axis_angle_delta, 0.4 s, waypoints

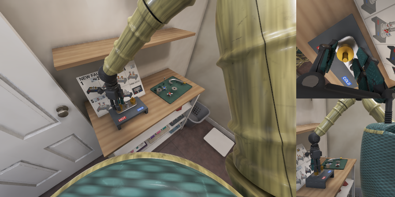R 537 217 128, -1 -1 -100, 99 -14 0, 46. Base. Head 3 46. Camera 131 4 616, 70 4 -72, 5 -100 0

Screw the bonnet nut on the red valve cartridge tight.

position: -0.1 0.1 -0.1; rotation: 0.03 0.00 1.00 16.2; gripper: 4.6
base: 0.0 0.0 0.0
